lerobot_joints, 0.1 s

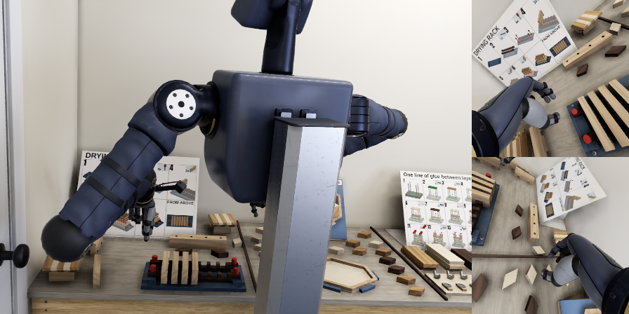R joints 79 66 -119 127 29 -33 49, 388 -186 992, 0 0 -100, 73 68 0, 15, tips 15 26 124, 15 68 126, 6 43 74, -10 40 66, -21 39 59. L joints -19 41 -16 137 15 -69 27, 345 210 976, -2 0 -100, -97 24 2, 29, tips 15 -24 124, 24 -69 126, 7 -69 125, -10 -41 66, -21 -39 59. Torso joints 878. Base. Camera -812 469 1491, 89 -40 -22, -39 -92 9
{"right_j1.pos": 78.6, "right_j2.pos": 65.5, "right_j3.pos": -119.4, "right_j4.pos": 127.5, "right_j5.pos": 28.7, "right_j6.pos": -33.2, "right_j7.pos": 49.2, "right_grip.pos": 16, "right_thumb_x.pos": 15.0, "right_thumb_y.pos": 25.6, "right_thumb_z.pos": 124.1, "right_index_x.pos": 15.1, "right_index_y.pos": 68.2, "right_index_z.pos": 125.5, "right_middle_x.pos": 6.3, "right_middle_y.pos": 43.1, "right_middle_z.pos": 74.0, "right_ring_x.pos": -9.7, "right_ring_y.pos": 40.3, "right_ring_z.pos": 66.0, "right_little_x.pos": -21.1, "right_little_y.pos": 38.6, "right_little_z.pos": 59.4, "left_j1.pos": -18.7, "left_j2.pos": 40.8, "left_j3.pos": -16.4, "left_j4.pos": 136.6, "left_j5.pos": 15.5, "left_j6.pos": -68.5, "left_j7.pos": 27.2, "left_grip.pos": 31, "left_thumb_x.pos": 15.2, "left_thumb_y.pos": -24.4, "left_thumb_z.pos": 124.4, "left_index_x.pos": 24.1, "left_index_y.pos": -68.7, "left_index_z.pos": 125.7, "left_middle_x.pos": 6.6, "left_middle_y.pos": -68.7, "left_middle_z.pos": 125.5, "left_ring_x.pos": -10.2, "left_ring_y.pos": -40.6, "left_ring_z.pos": 66.1, "left_little_x.pos": -21.3, "left_little_y.pos": -39.4, "left_little_z.pos": 59.5, "t1.pos": 877.6, "forward.pos": 0.0, "left.pos": 0.0, "turn_left.pos": 0.0}

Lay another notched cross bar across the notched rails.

{"right_j1.pos": 78.6, "right_j2.pos": 65.5, "right_j3.pos": -119.4, "right_j4.pos": 127.5, "right_j5.pos": 28.7, "right_j6.pos": -33.2, "right_j7.pos": 49.2, "right_grip.pos": 16, "right_thumb_x.pos": 15.2, "right_thumb_y.pos": 25.7, "right_thumb_z.pos": 124.1, "right_index_x.pos": 15.0, "right_index_y.pos": 67.9, "right_index_z.pos": 125.4, "right_middle_x.pos": 6.3, "right_middle_y.pos": 43.2, "right_middle_z.pos": 74.3, "right_ring_x.pos": -9.7, "right_ring_y.pos": 40.4, "right_ring_z.pos": 66.0, "right_little_x.pos": -20.9, "right_little_y.pos": 38.6, "right_little_z.pos": 59.4, "left_j1.pos": -20.7, "left_j2.pos": 34.3, "left_j3.pos": -13.0, "left_j4.pos": 136.5, "left_j5.pos": 5.6, "left_j6.pos": -74.7, "left_j7.pos": 36.2, "left_grip.pos": 31, "left_thumb_x.pos": 15.2, "left_thumb_y.pos": -24.7, "left_thumb_z.pos": 124.3, "left_index_x.pos": 24.0, "left_index_y.pos": -68.8, "left_index_z.pos": 125.7, "left_middle_x.pos": 6.6, "left_middle_y.pos": -69.3, "left_middle_z.pos": 125.5, "left_ring_x.pos": -10.2, "left_ring_y.pos": -40.6, "left_ring_z.pos": 66.2, "left_little_x.pos": -21.0, "left_little_y.pos": -39.5, "left_little_z.pos": 59.5, "t1.pos": 877.6, "forward.pos": 0.0, "left.pos": 0.0, "turn_left.pos": 0.0}
